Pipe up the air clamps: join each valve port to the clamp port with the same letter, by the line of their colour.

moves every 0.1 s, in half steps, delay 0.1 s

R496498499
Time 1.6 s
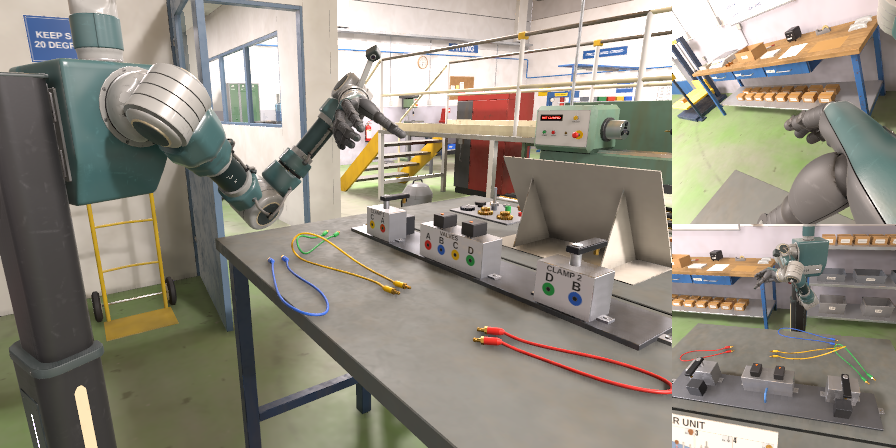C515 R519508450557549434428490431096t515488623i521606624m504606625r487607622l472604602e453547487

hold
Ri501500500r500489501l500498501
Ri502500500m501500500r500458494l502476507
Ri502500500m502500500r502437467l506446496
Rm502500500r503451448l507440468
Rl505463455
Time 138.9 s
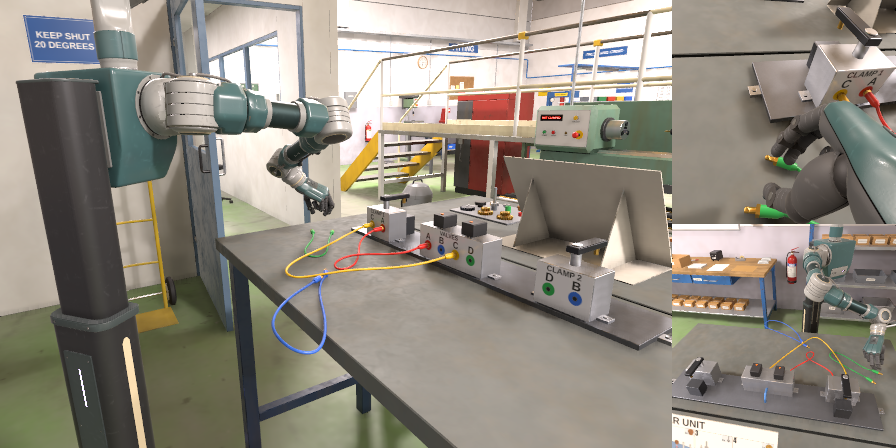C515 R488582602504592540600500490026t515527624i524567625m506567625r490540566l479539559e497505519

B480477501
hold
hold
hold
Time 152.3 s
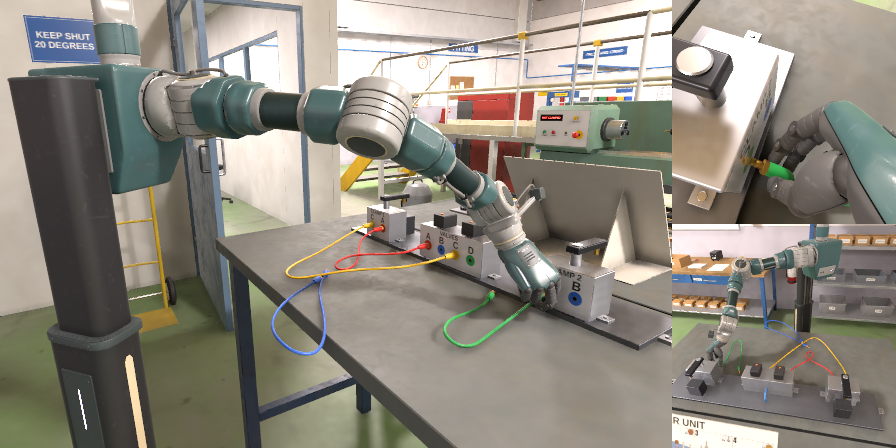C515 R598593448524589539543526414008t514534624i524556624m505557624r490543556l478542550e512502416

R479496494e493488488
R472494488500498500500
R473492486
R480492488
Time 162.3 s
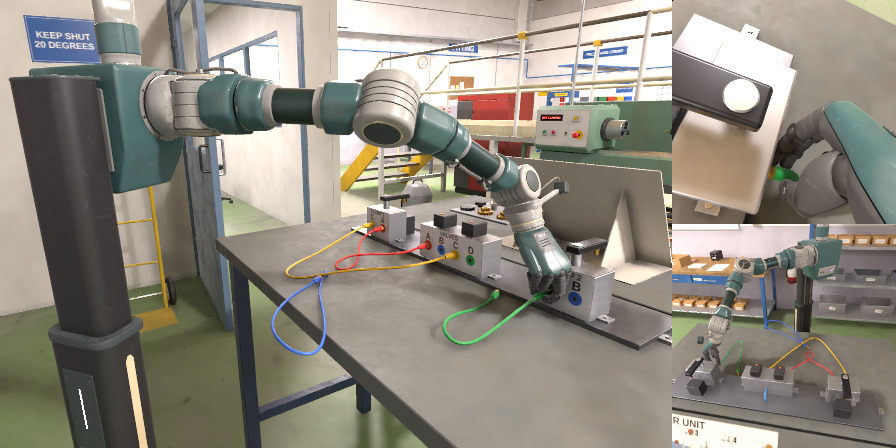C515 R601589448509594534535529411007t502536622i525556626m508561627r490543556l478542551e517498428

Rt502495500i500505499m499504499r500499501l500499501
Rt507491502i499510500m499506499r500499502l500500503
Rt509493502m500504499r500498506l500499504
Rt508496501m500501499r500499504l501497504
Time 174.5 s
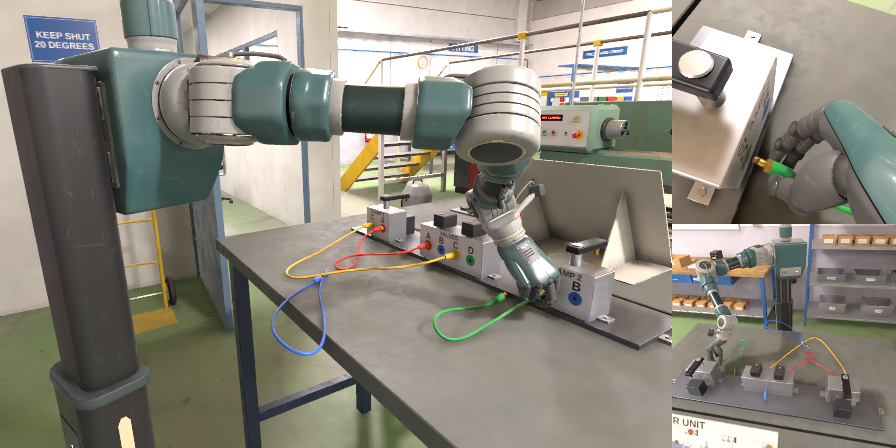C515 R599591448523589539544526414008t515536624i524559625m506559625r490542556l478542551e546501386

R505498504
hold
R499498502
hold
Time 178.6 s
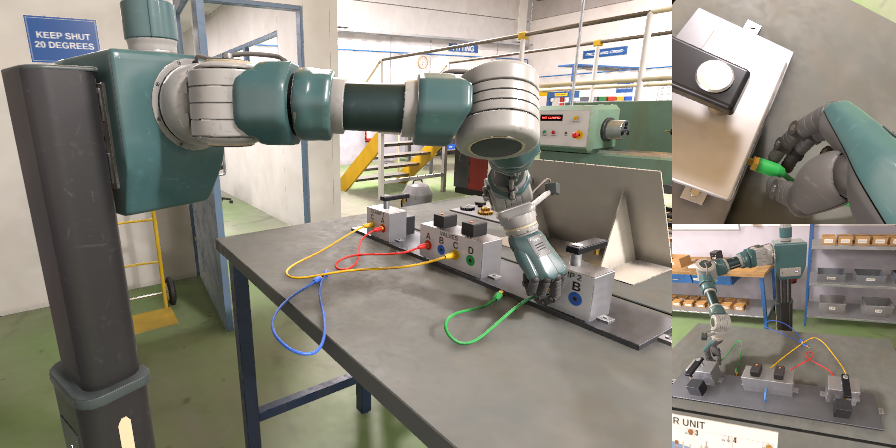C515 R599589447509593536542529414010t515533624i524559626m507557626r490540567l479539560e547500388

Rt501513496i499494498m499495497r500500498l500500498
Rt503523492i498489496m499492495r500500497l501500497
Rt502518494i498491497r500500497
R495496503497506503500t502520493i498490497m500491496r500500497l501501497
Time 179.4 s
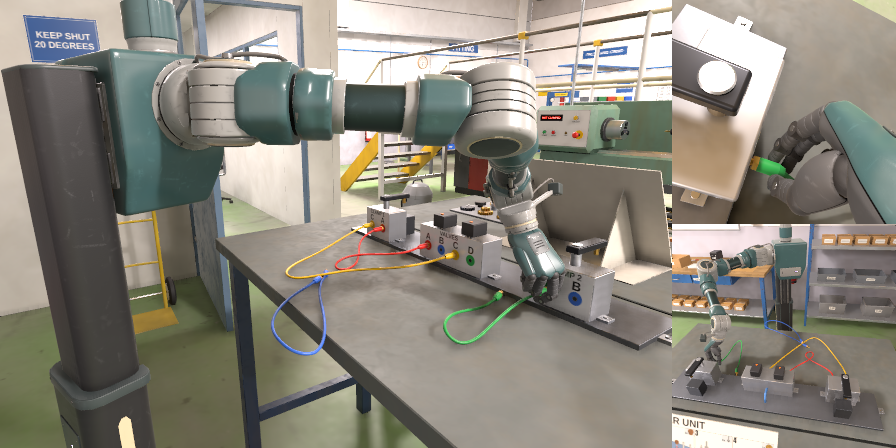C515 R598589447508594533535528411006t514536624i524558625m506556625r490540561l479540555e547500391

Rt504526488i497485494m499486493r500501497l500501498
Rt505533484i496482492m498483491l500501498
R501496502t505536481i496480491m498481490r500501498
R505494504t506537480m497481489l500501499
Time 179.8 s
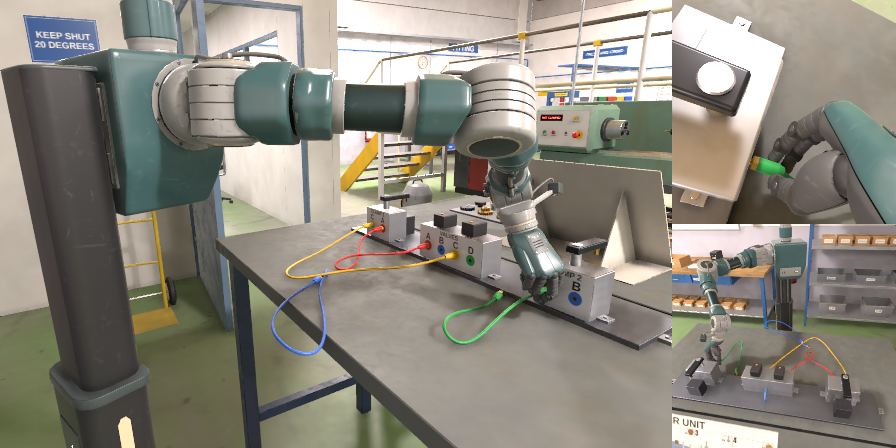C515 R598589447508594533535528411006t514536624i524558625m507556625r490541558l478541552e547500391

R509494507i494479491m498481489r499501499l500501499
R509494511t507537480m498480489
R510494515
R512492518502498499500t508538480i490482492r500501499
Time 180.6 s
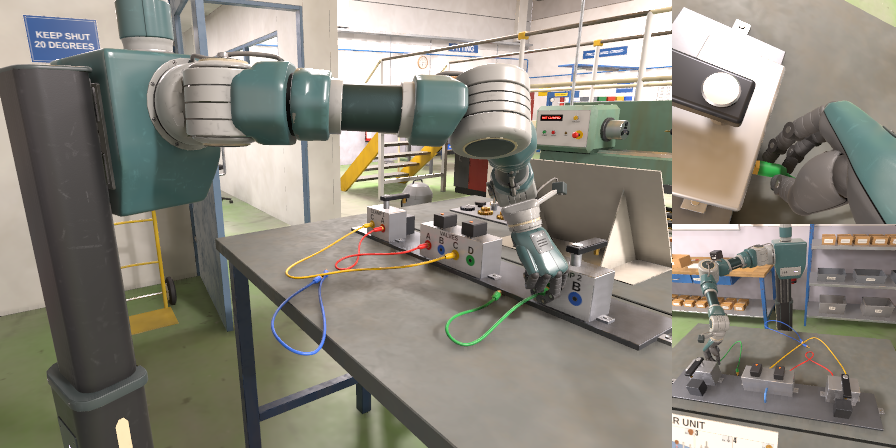C515 R600589447507595532534528410004t511537623i529554625m506557626r490542556l478542551e547501394

R522494525
Rt509538480m499478488
hold
hold
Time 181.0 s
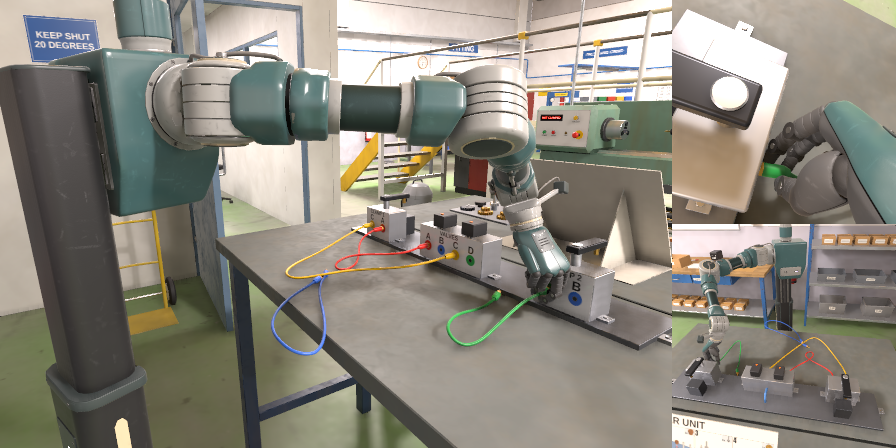C515 R601589447507595532534528410003t507538623i529554625m506558627r490542556l478542551e547501395

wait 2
R512496522
R512496524
hold
R511498526t513538481i490482492m498475486
hold
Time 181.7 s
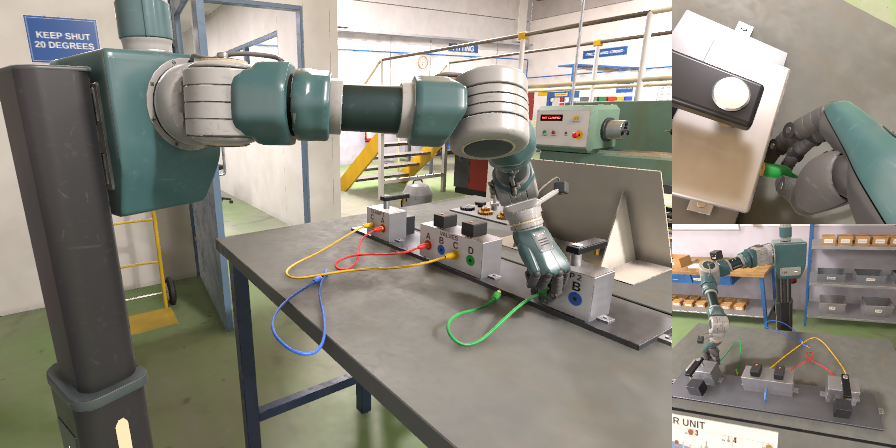C515 R601589448507595532534528410003t507538623i529554625m506559627r490542556l478542551e547501395

R511498528
hold
R511498528
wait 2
R505498520t512533484i490483493m498477487
R499498512t511529488i491485494m498479489
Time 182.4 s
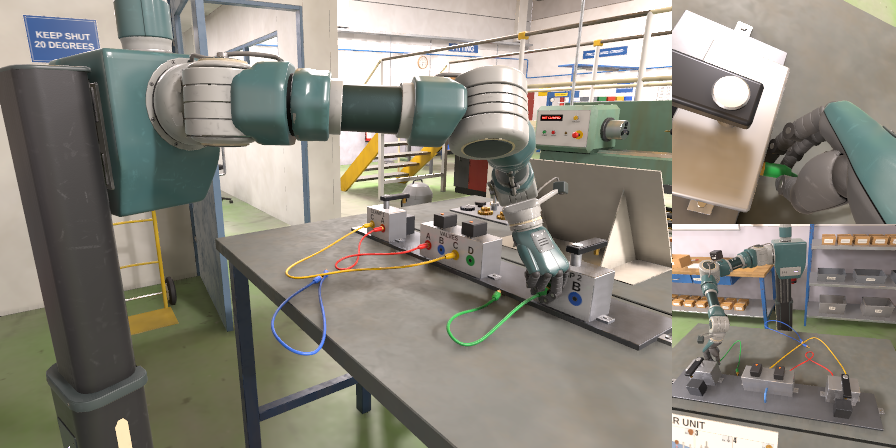C515 R601589448508595532533527410003t507539623i530554625m507559628r490542556l478542551e547501395

R495500505t511525490i493485494m499480490
R492500500t510524491r500501500
R491498504t508516494i497489496m497487493r500500502l500499501
R492498506t506502499i499500498m496497496r500499503l500499503
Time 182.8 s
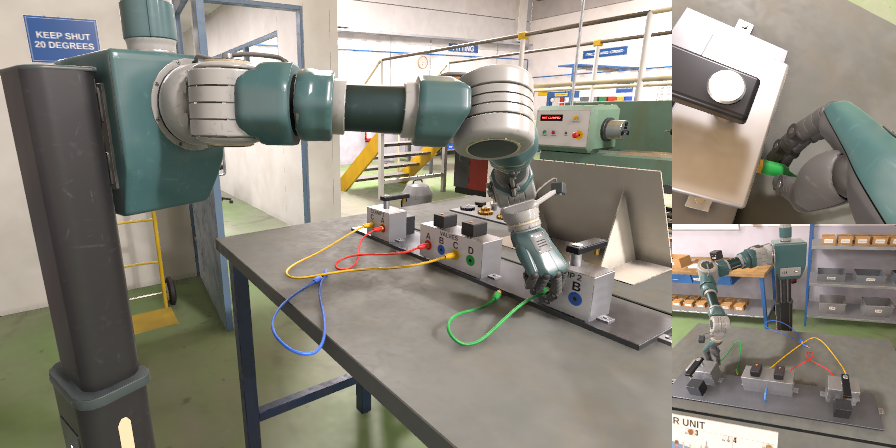C515 R600589448508594533535528411006t510538624i524558627m511559628r490543556l478542551e547500392

Rt505491500i500507498m497506497r500498507l501498507
Rt504490501i499508499m499508498r500499505l501499504
R494498498t503490500i499507499m499508499
R493498496501500498500t500496500i499503500m499504500r500500502l500500502
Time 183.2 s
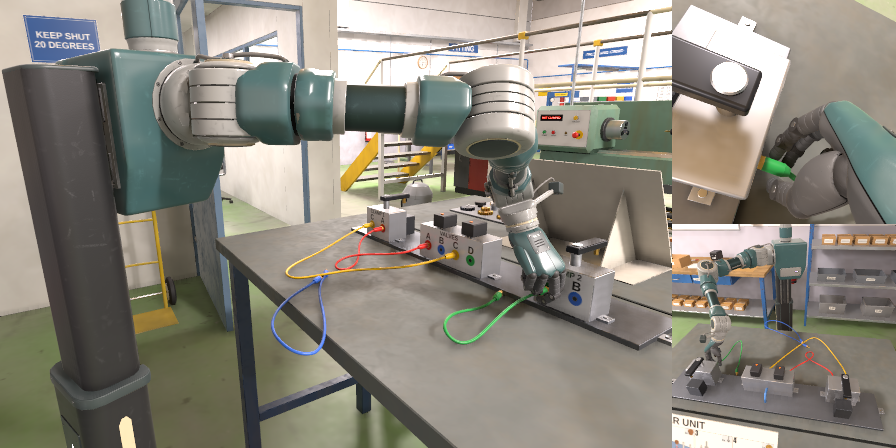C515 R599589449508594533536529411018t515531624i524564625m507564625r490541562l479540557e547500392

R493498496501500496500m499500500r500500502
R495498496503500497500r500500502
R494498498503502497500r500500502l500500501
R492498498503502497500
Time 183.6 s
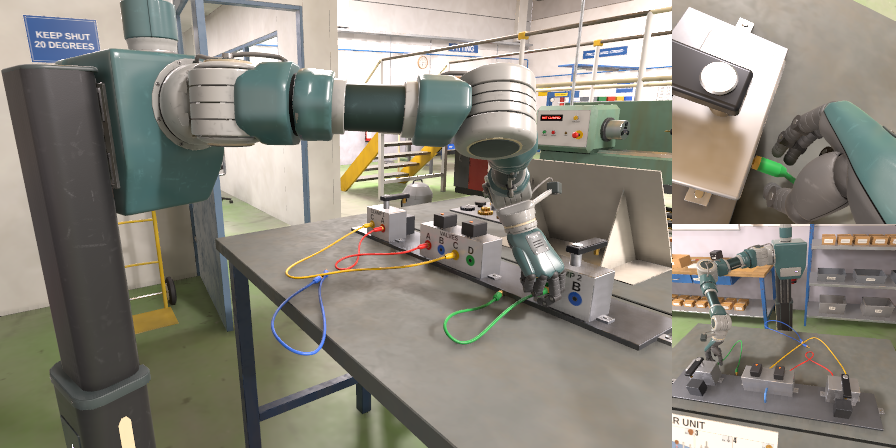C515 R599589448509593534536529411025t515527624i523567625m506567625r490541564l478540558e547500391

Rr500499501
R496498499501500498500
hold
hold
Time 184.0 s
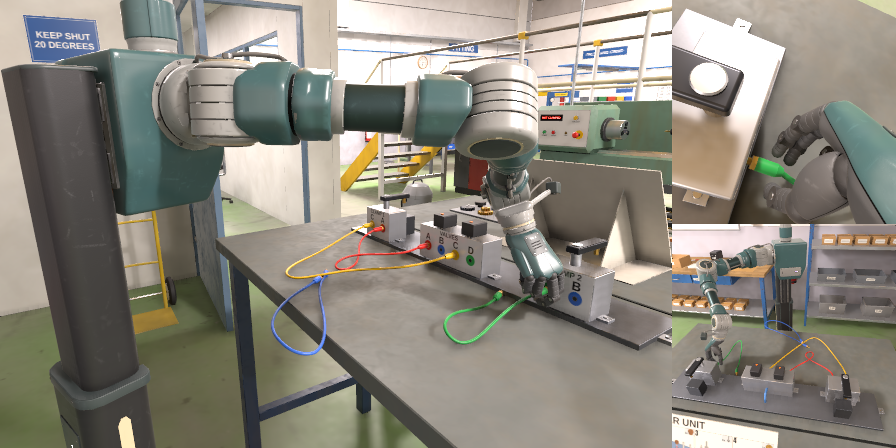C515 R598589448511593535536529411025t515527624i523567625m506566625r490540566l478540559e547500389

hold
hold
R498500499
hold
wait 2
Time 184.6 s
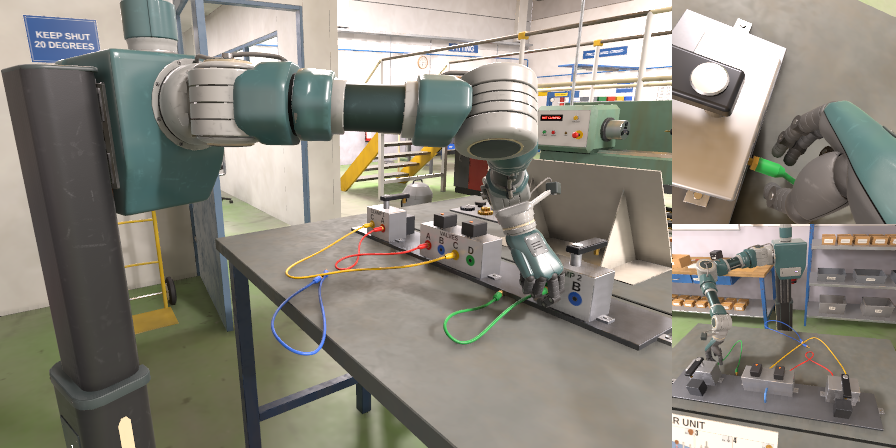C515 R598589448511593535536529411025t515527624i523567625m506566625r490540566l478540559e547500389

R496502501501502498500t500504500i500496500m500496500
R496504501501502496500
R496504501501502496500t500504500m500496500
Rt500504500i500496500m500496500
Rm500496500
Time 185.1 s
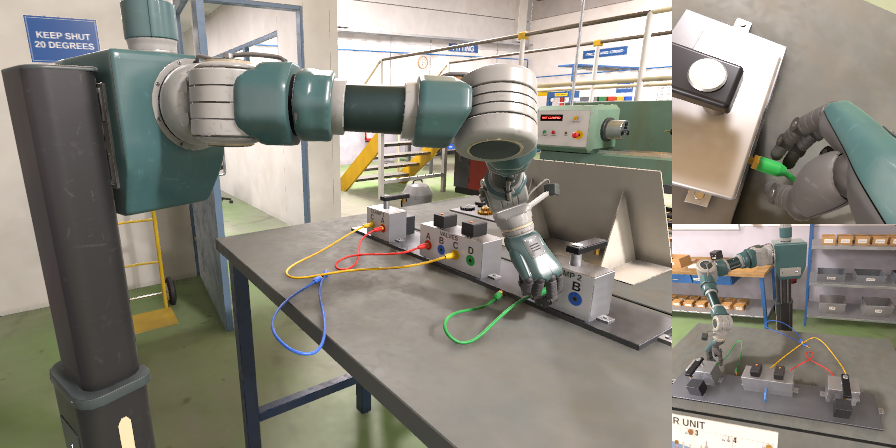C515 R598590448513592536535529411017t515531624i523563625m506562625r490540566l478540559e547501390

Rt500503500i500496500m500496500
Rt500504500i500496500m500496500
Ri500496500m500496500
Rt500499500i500501500m500496500
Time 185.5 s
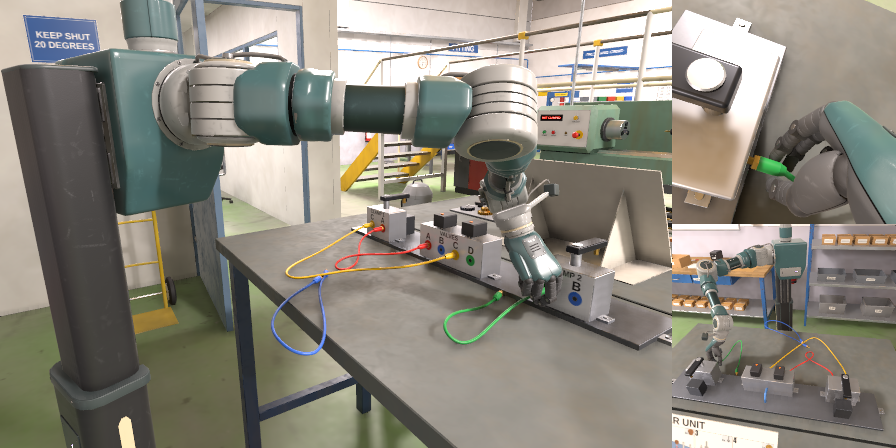C515 R598590448514592536535529411009t515534624i523559626m506557625r490540566l478540559e547501390

Rm500496500
Rm500495500
Rt501510498i500495499m500497498r500500499l501500500
Rt501516496i499492498m500495497r500500497l501500497
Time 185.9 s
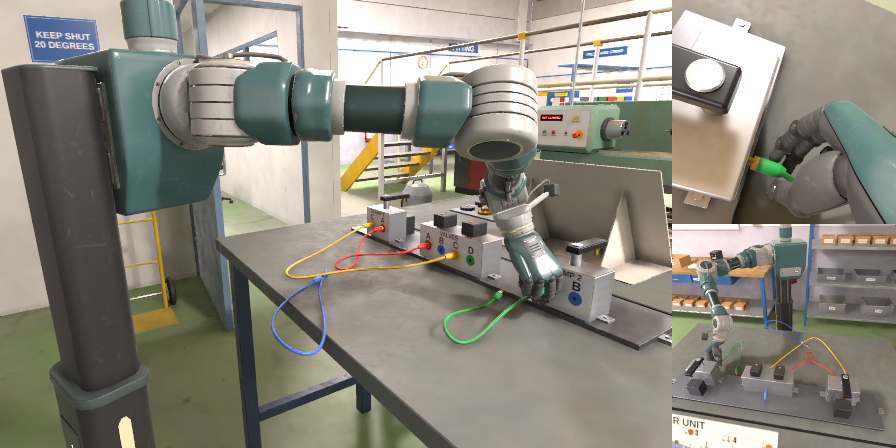C515 R598590448514592536535529411010t515532625i523560625m506554626r490540566l478540559e547501390

R498496501t501516495
R500494500496498505500t502517494i499491497m499493496r500500497
R502492499493496510500t502520493i498490497m499491496r500500497l501501498
R502494501495496509500t502521492i498489496m499491495l501501498
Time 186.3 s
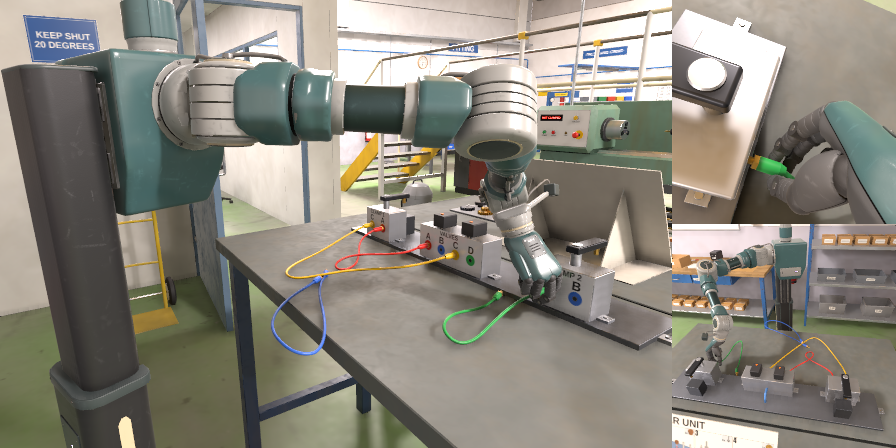C515 R598590448512593535535529411005t515536624i524558625m506554625r490540563l479540556e547501390

Rt503524490i498488495m499489494r500500497l500500498
Rt504527489i498486495m499488494l500500498
Rt504529487i497485494m500487493r500501497l500500498
Rl500501498
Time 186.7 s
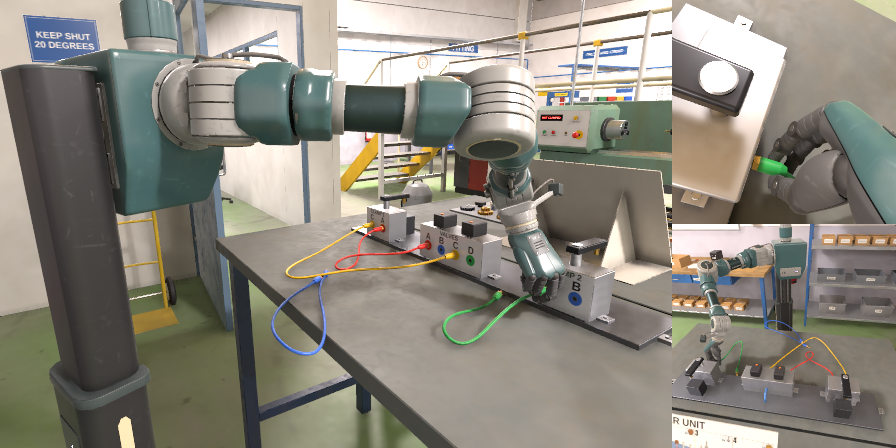C515 R598590448508594533535529411004t514537624i525557625m505553624r490540559l479540553e547501391

Rt504529487r500501498
Rt506529486i496484493m496488494r500501498l500501499
R501494502t507531484i496482492m496487493l500501499
R505494505t507532483m496486493r499501499
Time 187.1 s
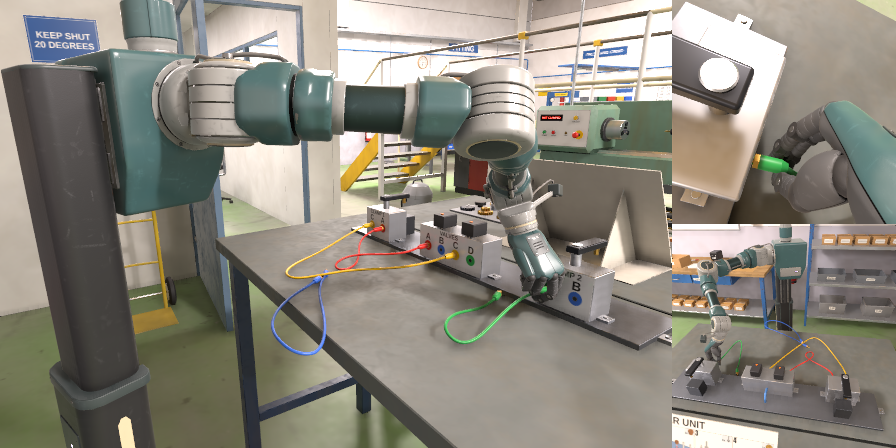C515 R598590448507594533535529411000t512541623i524556625m508551623r490541557l478541552e547501392

R506494508i496481492m496486492r499502499
R509492511t507532483
R513492512m497486491
R517488513t508533483i490483493m498485492
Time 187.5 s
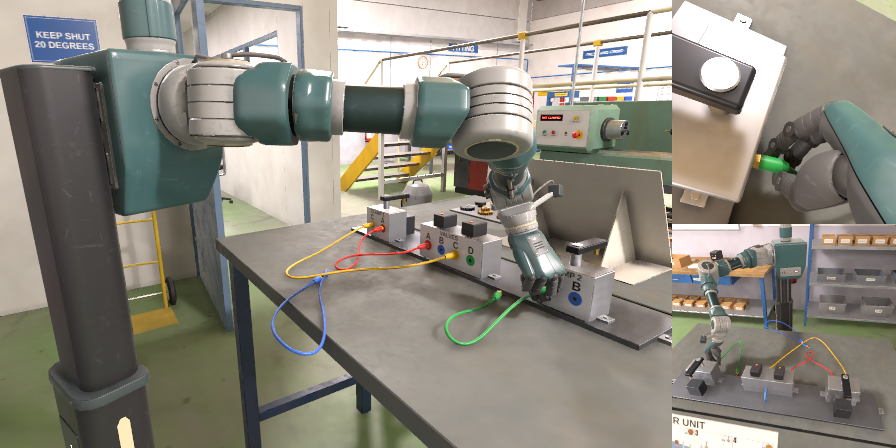C515 R598590448507594532535528411000t512541623i530555625m507550623r490543556l478542551e547501393

R518488516
R518488516i492482492
R521490514i494480491m499484491
R521488514t510532483
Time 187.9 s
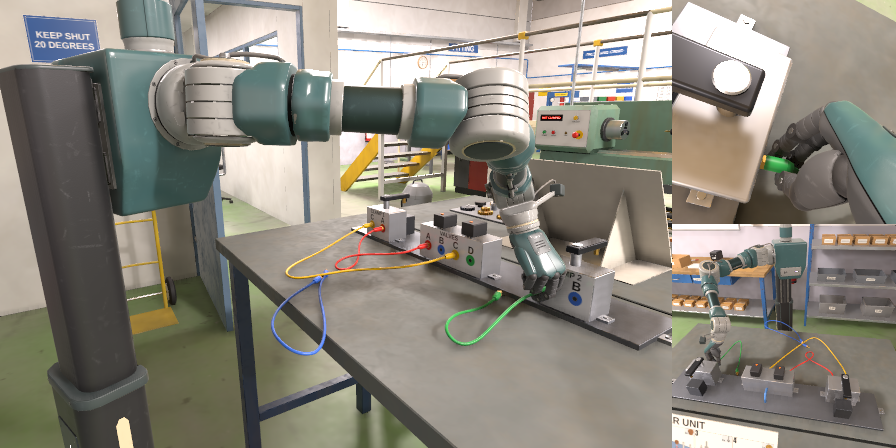C515 R600590449507594532535528410000t510543622i528555626m505549624r490543556l478542551e547502395

Rm499484490
Rt509533482
R510484507
Ri495480491
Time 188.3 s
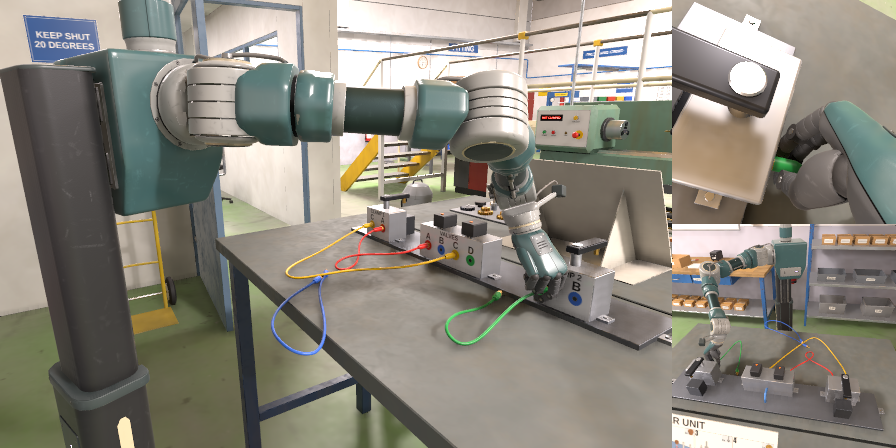C515 R601591450507594532535528411000t511543623i525555626m506550625r490543556l478542551e547502396

Rt507527487i496484493m499486492
R505488504t503511496i500494498m499495497
R498490499t501500500i502500500m501500500
R496492499t500499500i500501500m501501500e501490498
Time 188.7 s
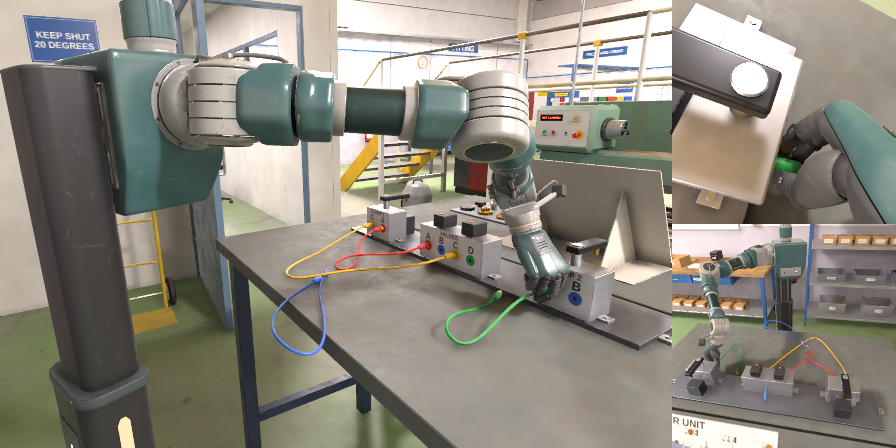C515 R601591450507594533535528411000t511542623i525556626m505551626r490543556l478542551e547502395

R492494498t500498500i500501500m501501500e501492498
R492496498t500498499i500501499m500502499
Rt500495500i500503499m500506499r500499501l500500501
R494496498t502491501i500508499m500513499r500498504l501498503
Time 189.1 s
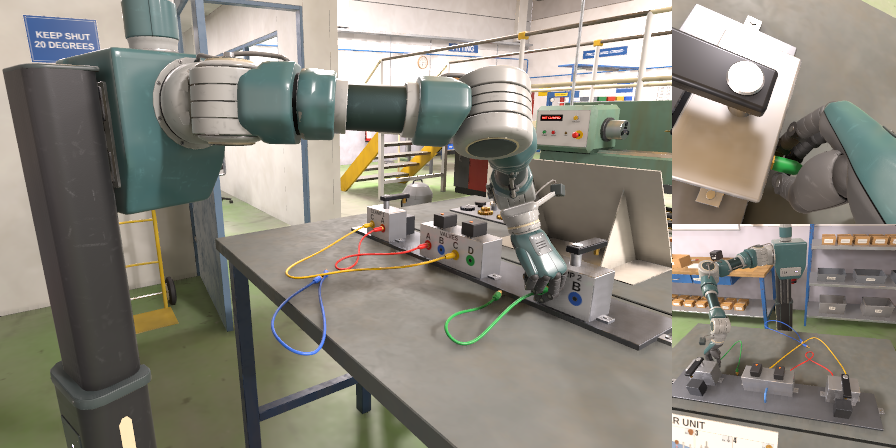C515 R601590450508594533535529411002t512539623i525559626m506554625r490543556l478542551e547500395

R494496498i499508499m500514499l501497504
R491496495t502494501i499504500r500499506l500499503
R490494491t502499501i499498501m500499501r500499507l500499506
R488492490501500498500t502506499i499497500m500497500
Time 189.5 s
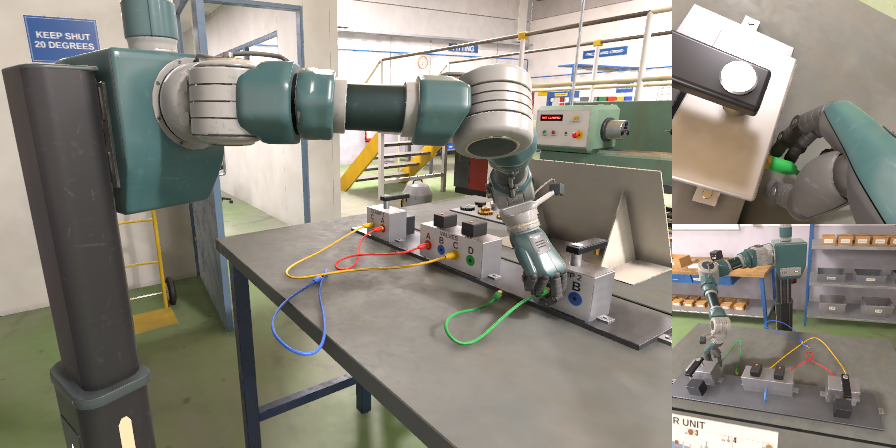C515 R600590449508594533536529411021t514531624i524566625m506568624r490541562l478540555e547500394

R488492490t501501500i500498500m500501501
R490494493i500498499m500497500
Rt501506498i500495499m500496499r500500499l501500499
Rt500499500i500499500m500499500r501500500l501500500
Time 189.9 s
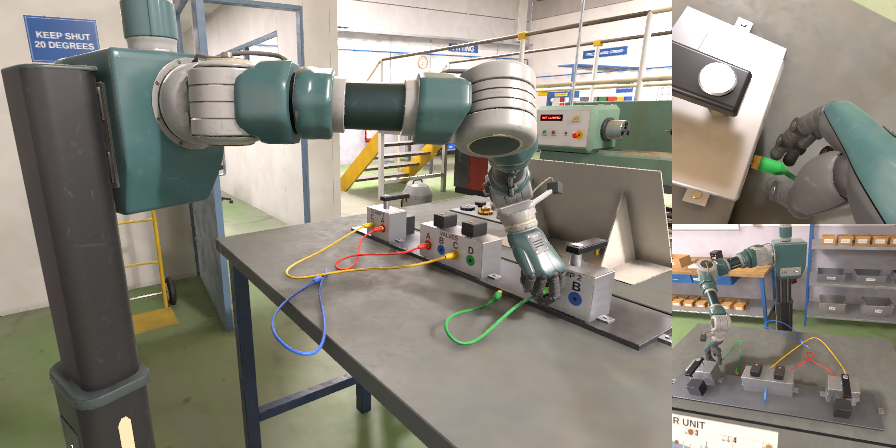C515 R598589448509594534536529411016t515532624i524563625m506565625r490540566l478539559e547499391

Rt500501500m500499500r501500500
Rt501508498i499496499m500496499r500500499l500500499
Rt502520493i498490497m499490496r499500497l500500497
Rt503525489i498487495m499488494
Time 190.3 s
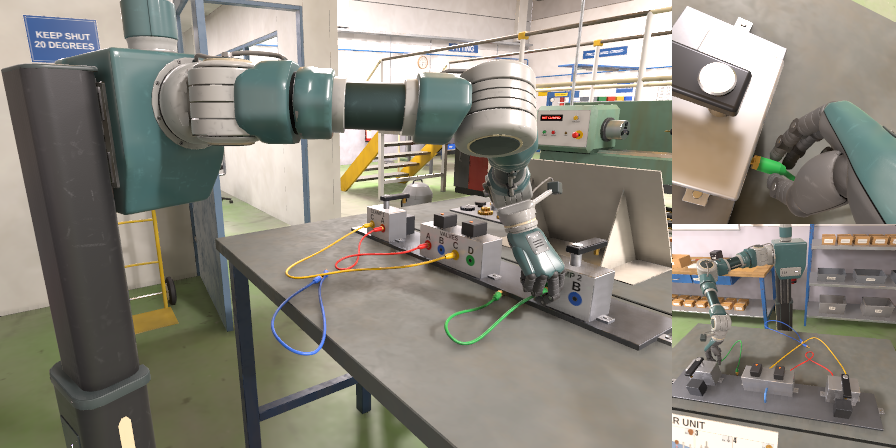C515 R598589448508594534536529411009t516537623i523561625m506561624r490540565l479539559e547499391

Rt503524489i498486495m499489495r500500497l501501497
R498498499r500500497
Rt502517494i499490497m500492497l501501498
Rt502515494r500500497l500500498
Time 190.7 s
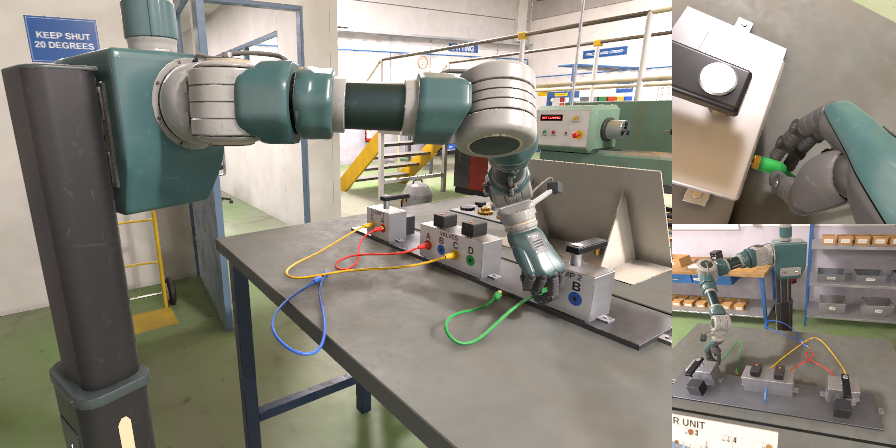C515 R598589448508594534536529411006t515539623i523561625m505560624r490540561l479540555e547499391

Rl500500498
Rt502516494i498489497r500501497l500500498
R499498502
hold
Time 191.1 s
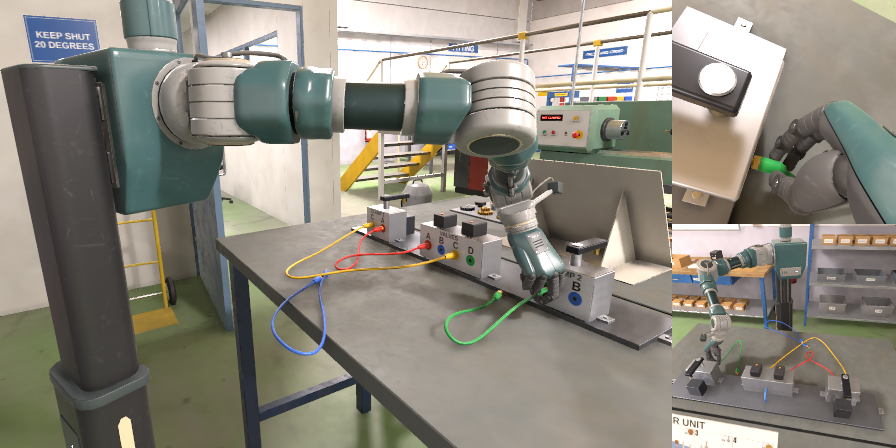C515 R599589448508594533536529411006t515539623i523560626m506560624r490541558l479540552e547499391

Rt503518493i498488496m500491496r500501499l500501499
Rt503522490i498486495m500488495
R497496503t504525488i498485494m500487494r500501499
R496494505r499501499l500501499
R498494506
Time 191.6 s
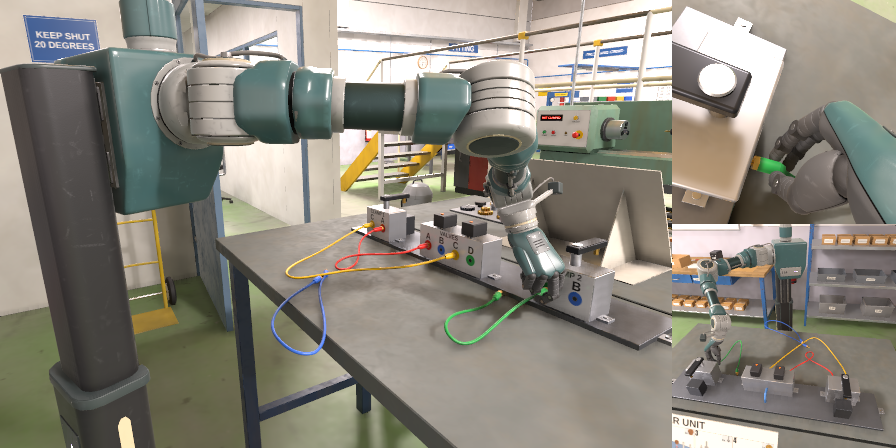C515 R598589448508594533536528411006t515539623i524560626m506559624r490542557l478541551e547499391

R500494506i497485494r500501499
hold
hold
hold
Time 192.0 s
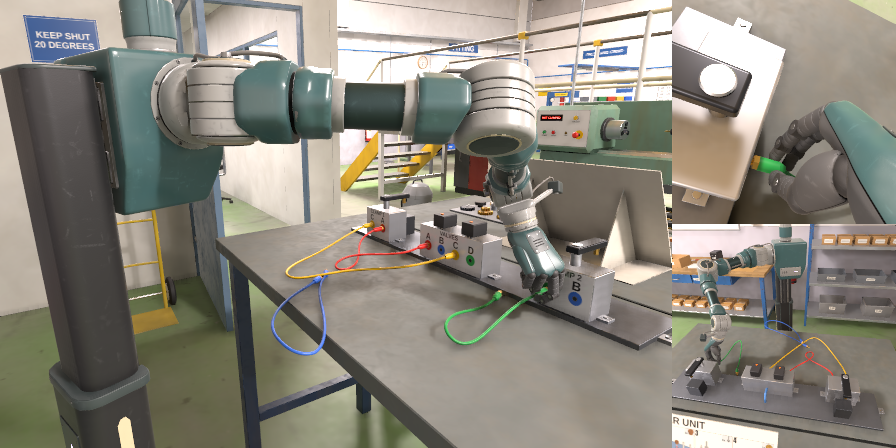C515 R598589448508594533535528411006t515539623i524560626m507559624r490543556l478542551e547499392

R503496505496506507500
R502496507492510514500
R500496506495506511500
R500498506499500502500
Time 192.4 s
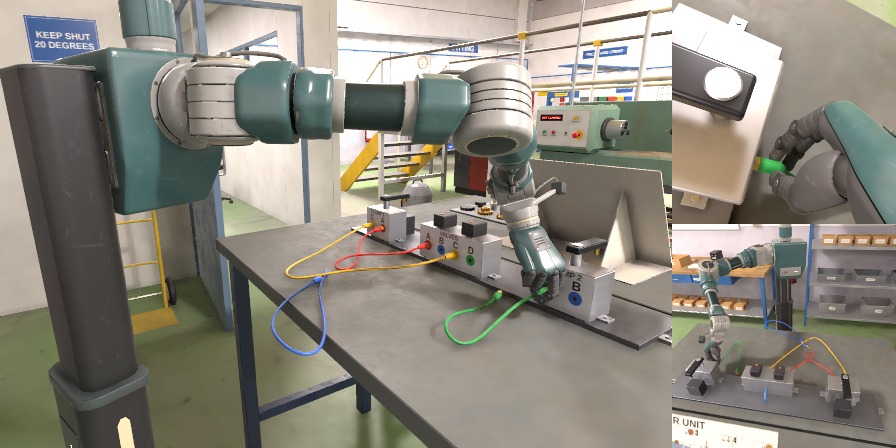C515 R599588448505595530531527409005t515539623i524560625m507560625r490543556l478542551e547500395

R501496502503498497500
hold
hold
hold
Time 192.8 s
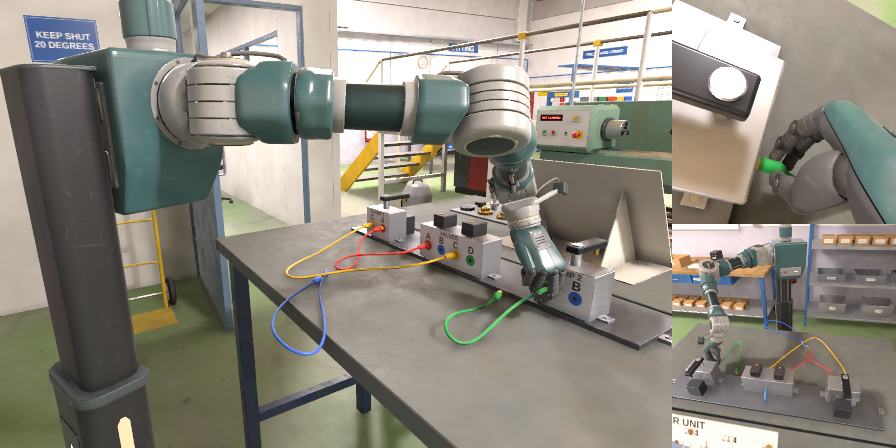C515 R599588448504595530530527409005t515539623i524560625m507560625r490543556l478542551e547500395

R502498509500502500500t505531484i497481492m499483492
R505498512500504500500t505532483i497480492m499483491
R508496515502504499500t505533483m498482491
R514494516t505533482
